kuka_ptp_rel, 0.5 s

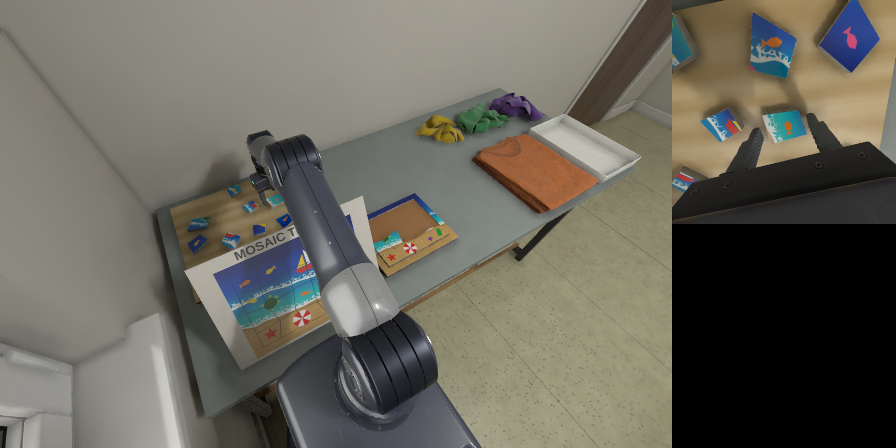R joints 3 80 33 0 67 -11, 713 -29 834, 0 0 -100, 14 -99 0, 64. Torso joints 572. Base. Head -29 53. Camera 7 118 1590, 53 -29 -80, -48 -88 0

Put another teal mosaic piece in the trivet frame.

PTP_REL {A1 -0.01, A2 0.21, A3 0.02, A4 -0.03, A5 -0.19, A6 0.03}
GRIP(48.1)
